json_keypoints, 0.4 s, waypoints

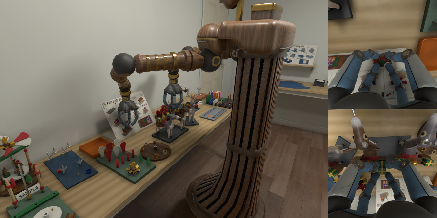R 410 121 210, 1 0 -100, 74 67 1, 29, tips 0 -24 179, 24 0 179, 0 25 179, -25 0 179. L 628 374 112, -1 0 -100, -65 76 0, 34, tips 0 27 178, 27 0 179, 0 -26 178, -26 0 179. Base. Camera -379 1232 711, 58 -73 -35, -79 -61 -2
{"right": {"points": [409.6, 120.3, 330.3, 392.2, 104.2, 210.1, 428.6, 137.5, 210.5], "thumb": [0.0, -24.2, 178.6], "index": [24.2, -0.1, 178.7], "middle": [-0.2, 24.8, 179.0], "ring": [-24.9, 0.1, 178.9]}, "left": {"points": [628.9, 373.8, 231.9, 610.6, 394.0, 112.0, 645.2, 353.1, 111.8], "thumb": [0.0, 26.9, 178.3], "index": [26.8, 0.2, 178.7], "middle": [-0.1, -26.4, 178.4], "ring": [-26.2, 0.3, 178.6]}, "base": [0.0, 0.0, 0.000]}

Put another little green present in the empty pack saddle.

{"right": {"points": [409.5, 120.6, 320.3, 397.4, 109.4, 200.2, 423.2, 132.6, 200.4], "thumb": [0.0, -19.1, 176.0], "index": [16.9, -0.1, 175.2], "middle": [0.0, 16.9, 175.4], "ring": [-16.8, -0.6, 175.0]}, "left": {"points": [629.0, 374.0, 231.7, 610.5, 394.5, 111.9, 645.4, 353.2, 111.6], "thumb": [0.0, 27.0, 178.3], "index": [27.1, 0.2, 178.4], "middle": [-0.1, -26.8, 178.5], "ring": [-26.5, 0.3, 178.7]}, "base": [0.0, 0.1, 0.000]}
